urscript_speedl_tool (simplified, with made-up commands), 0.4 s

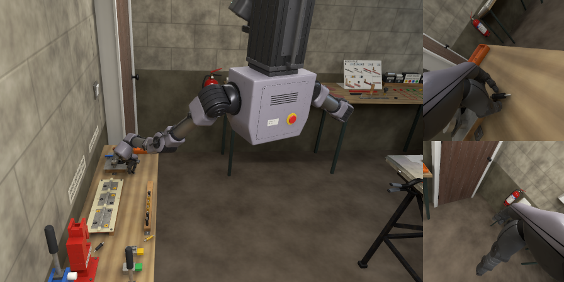R 387 676 1807, 0 100 0, -47 0 89, 96, tips 15 -12 123, 26 105 124, 5 106 125, -16 106 122, -40 102 103. L -391 1027 1563, -16 98 8, -21 4 -98, 11, tips 15 -28 124, 22 -65 126, 5 -43 74, -11 -40 66, -27 -37 60. Base. Camera 1892, 3 46 89, 100 -5 0

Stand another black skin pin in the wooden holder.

right: speedl(in_tool([0.000, 0.000, 0.000, 0.00, 0.00, 0.00]), a=5)
right: rq_move(0)
right: set_thumb([0.000, 0.000, 0.000])
right: set_index([0.000, 0.000, 0.000])
right: set_middle([0.000, 0.000, 0.000])
right: set_ring([0.000, 0.000, 0.000])
right: set_little([0.000, 0.000, 0.000])
left: speedl(in_tool([0.000, 0.000, 0.000, 0.00, 0.00, 0.00]), a=5)
left: rq_move(249)
left: set_thumb([0.000, -0.012, 0.000])
left: set_index([-0.003, 0.017, -0.002])
left: set_middle([0.000, 0.000, 0.000])
left: set_ring([0.000, 0.000, 0.000])
left: set_little([0.000, 0.000, 0.000])
set_base([0.000, 0.000, 0.000])
